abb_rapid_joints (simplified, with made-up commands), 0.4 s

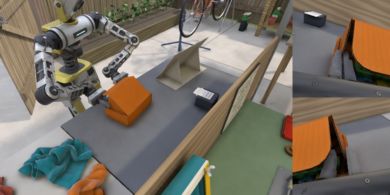R joints 57 44 -121 122 -40 -100 121, 414 -195 901, 98 -13 -14, -14 -99 -4, 20. L joints 65 17 -124 109 -27 -100 120, 439 31 902, 99 -9 -14, -8 -100 4, 2. Torso joints 449. Base. Camera 972 -863 1659, -34 69 -64, 90 44 0
T_ROB_R: MoveAbsJ [57.3,44.4,-121.3,121.7,-40.0,-100.2,121.1], v10, fine, tool0;
T_ROB_R: g_MoveTo 20.4;
T_ROB_L: MoveAbsJ [64.6,16.8,-124.1,109.5,-27.2,-100.0,120.4], v10, fine, tool0;
T_ROB_L: g_MoveTo 1.8;
Set_torso [448.7];
Set_base [0.0,0.0,0.0];

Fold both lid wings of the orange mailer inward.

T_ROB_R: MoveAbsJ [52.6,46.8,-119.0,123.6,-45.4,-100.0,117.1], v50, fine, tool0;
T_ROB_L: MoveAbsJ [64.6,16.9,-124.0,109.6,-26.9,-99.7,120.5], v10, fine, tool0;
T_ROB_L: g_MoveTo 0.2;
